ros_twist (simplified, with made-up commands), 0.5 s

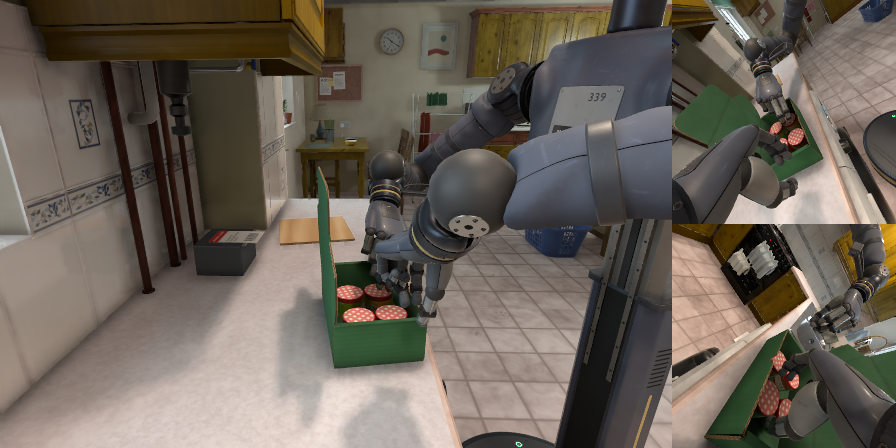R 452 -50 985, 32 9 -94, 8 99 12, 59, tips 14 9 124, 24 82 126, 7 83 125, -10 42 58, -22 41 53. L 475 149 1041, 0 -10 -99, 4 99 -10, 25, tips 15 -27 124, 23 -67 125, 6 -67 125, -10 -40 67, -22 -39 59. Base. Camera 680 547 1305, -22 -92 -32, -97 24 -1

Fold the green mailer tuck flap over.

right_twist: {linear: {x: 0.006, y: -0.001, z: 0.143}, angular: {x: 0.00, y: -0.01, z: -0.47}}
right_gripper: {position: 0.032}
right_thumb: {thumb_x: 0.000, thumb_y: 0.021, thumb_z: 0.000}
right_index: {index_x: 0.000, index_y: -0.020, index_z: 0.000}
right_middle: {middle_x: 0.001, middle_y: -0.023, middle_z: 0.000}
right_ring: {ring_x: 0.000, ring_y: 0.000, ring_z: 0.000}
right_little: {little_x: 0.000, little_y: 0.000, little_z: 0.000}
left_twist: {linear: {x: 0.000, y: 0.000, z: 0.000}, angular: {x: 0.00, y: 0.00, z: 0.00}}
left_gripper: {position: 0.025}
left_thumb: {thumb_x: 0.000, thumb_y: 0.000, thumb_z: 0.000}
left_index: {index_x: 0.000, index_y: 0.000, index_z: 0.000}
left_middle: {middle_x: 0.000, middle_y: 0.000, middle_z: 0.000}
left_ring: {ring_x: 0.000, ring_y: 0.000, ring_z: 0.000}
left_little: {little_x: 0.000, little_y: 0.000, little_z: 0.000}
cmd_vel: {linear: {x: 0.000, y: 0.000}, angular: {z: 0.000}}
